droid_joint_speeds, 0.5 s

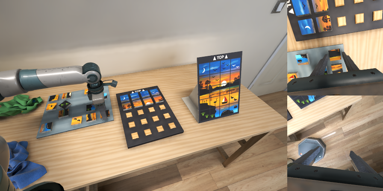R joints 3 112 5 127 -67 83 -144, 386 -462 274, 0 0 -100, 0 -100 0, 128. L joints 73 64 -84 117 78 -85 -4, 508 366 37, 0 1 -100, -83 -55 0, 61. Torso joints 633. Base. Head 17 44. Camera 132 24 612, 69 21 -70, 29 -96 0

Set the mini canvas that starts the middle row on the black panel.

[0.00, 0.00, 0.00, 0.00, 0.00, 0.00, 0.00, 0.00, 0.02, 0.00, -0.07, -0.01, 0.00, 0.06, -0.02, 0.64, -0.001, 0.000, 0.000, 0.000, 0.00, 0.00]
